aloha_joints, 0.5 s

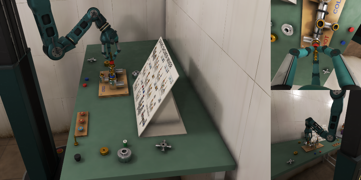R joints -34 -3 129 -28 -96 -143, 357 125 975, 1 1 -100, -97 23 0, 9, tips 0 -13 152, 10 6 152, -11 6 152. Torso joints 786. Base. Camera 519 -1223 1544, -3 86 -50, 100 0 -5
[-0.595, -0.050, 2.258, -0.495, -1.670, -2.494, 0.06, 0.000, -0.013, 0.152, 0.010, 0.006, 0.152, -0.011, 0.006, 0.152, 0.786, 0.000, 0.000, 0.000]

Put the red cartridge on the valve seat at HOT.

[-0.595, -0.074, 2.212, -0.493, -1.608, -2.460, 0.00, 0.000, -0.005, 0.148, -0.001, -0.001, 0.146, -0.001, -0.001, 0.146, 0.786, 0.000, 0.000, 0.000]
